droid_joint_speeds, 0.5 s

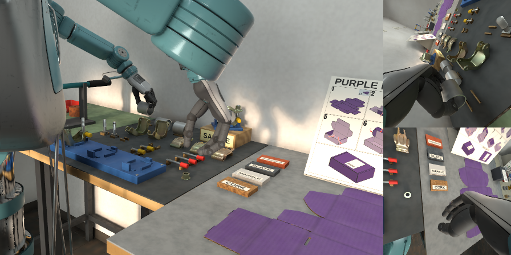R joints 61 26 -77 101 50 -100 87, 399 -111 126, -47 2 -88, 82 -35 -45, 17, tips 15 31 124, 21 63 125, 4 63 125. L joints 38 68 -58 66 125 -36 -102, 478 505 80, 32 20 -93, -52 85 1, 12, tips 18 -28 107, 17 -67 108, 6 -43 74. Torso joints 400. Base. Camera 115 -695 335, 41 88 -25, 91 -41 6

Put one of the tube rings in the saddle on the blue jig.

[0.00, 0.00, 0.00, 0.00, 0.00, 0.00, 0.00, 0.82, 0.000, 0.000, 0.000, 0.000, 0.000, 0.000, 0.000, 0.000, 0.000, 0.44, 0.22, -0.54, 1.03, -1.29, 0.37, 1.71, 0.86, -0.002, 0.002, 0.000, 0.000, 0.000, 0.000, 0.000, 0.000, 0.000, 0.000, 0.000, 0.000, 0.000]
